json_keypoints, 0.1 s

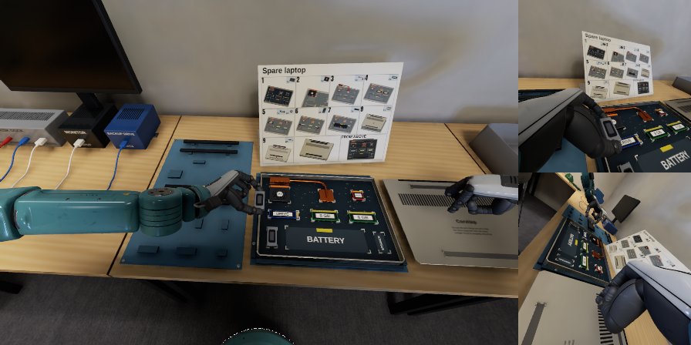R 447 -438 96, 7 12 -99, 50 86 14, 0, tips 21 44 81, 17 47 124, 6 43 75. L 454 18 95, -1 -77 -64, -100 0 0, 29, tips 15 -15 124, 15 -75 125, 6 -44 63. Base. Camera 179 3 529, 63 3 -77, 4 -100 0
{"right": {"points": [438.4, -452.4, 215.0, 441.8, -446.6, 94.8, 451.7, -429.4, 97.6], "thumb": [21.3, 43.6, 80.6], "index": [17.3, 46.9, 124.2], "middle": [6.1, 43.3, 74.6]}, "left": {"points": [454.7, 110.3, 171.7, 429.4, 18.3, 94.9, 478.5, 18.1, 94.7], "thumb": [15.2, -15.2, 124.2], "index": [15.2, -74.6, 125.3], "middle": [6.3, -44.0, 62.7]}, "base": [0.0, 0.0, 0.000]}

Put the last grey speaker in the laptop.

{"right": {"points": [438.4, -452.5, 214.8, 441.8, -446.5, 94.5, 451.7, -429.4, 97.3], "thumb": [21.3, 43.7, 80.7], "index": [16.8, 48.5, 124.9], "middle": [6.0, 42.9, 74.6]}, "left": {"points": [444.0, 54.7, 166.8, 426.3, -37.3, 89.8, 460.5, -37.4, 89.7], "thumb": [16.1, -31.5, 121.5], "index": [17.0, -58.4, 122.1], "middle": [6.3, -44.1, 62.6]}, "base": [0.1, 0.0, 0.000]}
